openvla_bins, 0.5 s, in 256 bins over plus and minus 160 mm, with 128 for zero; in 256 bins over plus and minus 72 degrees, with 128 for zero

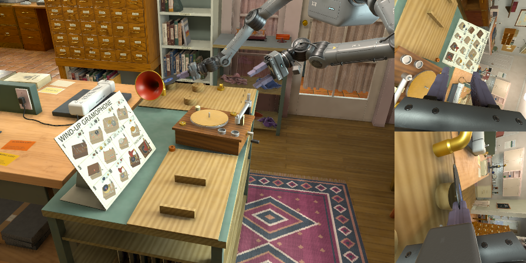R -110 -332 2073, -93 30 19, -36 -82 -45, 2. L 214 -195 1283, -85 53 2, -48 -74 -47, 43. Base. Camera 798, -1 -87 -49

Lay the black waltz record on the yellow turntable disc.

128 116 121 128 126 132 0 128 128 128 128 128 128 116 128 128 128
